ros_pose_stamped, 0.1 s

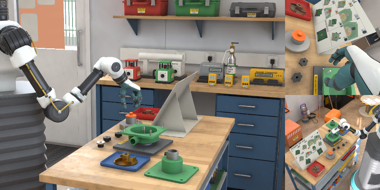R 498 -261 165, 0 0 -100, 100 9 0, 42, tips 15 18 125, 24 75 125, 7 75 125, -10 40 66, -21 39 60. Base. Camera -395 -1956 615, 48 85 -20, 87 -49 1
pose: {position: {x: 0.4979, y: -0.2606, z: 0.1654}, orientation: {x: 0.675, y: 0.738, z: 0.000, w: 0.001}}
gripper: {position: 0.0418}
thumb: {thumb_x: 0.0145, thumb_y: 0.0181, thumb_z: 0.1246}
index: {index_x: 0.0242, index_y: 0.0747, index_z: 0.1255}
middle: {middle_x: 0.0066, middle_y: 0.0751, middle_z: 0.1248}
ring: {ring_x: -0.0097, ring_y: 0.0399, ring_z: 0.0659}
little: {little_x: -0.0214, little_y: 0.0387, little_z: 0.0597}
base: {forward: 0.0000, left: 0.0000, turn_left: 0.000}

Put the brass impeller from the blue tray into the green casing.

pose: {position: {x: 0.4883, y: -0.2757, z: 0.1609}, orientation: {x: 0.655, y: 0.756, z: 0.000, w: 0.001}}
thumb: {thumb_x: 0.0146, thumb_y: 0.0177, thumb_z: 0.1241}
index: {index_x: 0.0238, index_y: 0.0752, index_z: 0.1255}
ring: {ring_x: -0.0098, ring_y: 0.0399, ring_z: 0.0656}
little: {little_x: -0.0212, little_y: 0.0387, little_z: 0.0597}
base: {forward: 0.0001, left: 0.0000, turn_left: 0.000}
